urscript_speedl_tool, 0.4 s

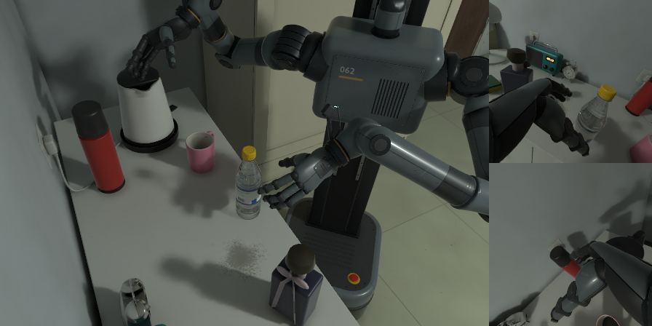R -217 480 830, -13 49 -86, -89 32 32, 96, tips 17 -13 122, 29 106 124, 6 107 125, -18 107 121. L 74 659 635, -71 62 32, 41 1 91, 96, tips 16 9 123, 29 -103 124, 6 -103 125, -18 -103 121. Camera 809, 0 69 72, 100 0 0

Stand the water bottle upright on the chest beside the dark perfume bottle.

speedl(in_tool([0.000, 0.000, 0.000, 0.00, 0.00, 0.00]), a=5) # right
rq_move(0) # right
set_thumb([0.000, 0.000, 0.000]) # right
set_index([0.000, 0.000, 0.000]) # right
set_middle([0.000, 0.000, 0.000]) # right
set_ring([0.000, 0.000, 0.000]) # right
speedl(in_tool([0.022, 0.004, 0.125, 0.00, 0.00, 0.00]), a=5) # left
rq_move(0) # left
set_thumb([0.000, 0.000, 0.000]) # left
set_index([0.000, 0.000, 0.000]) # left
set_middle([0.000, 0.000, 0.000]) # left
set_ring([0.000, 0.000, 0.000]) # left
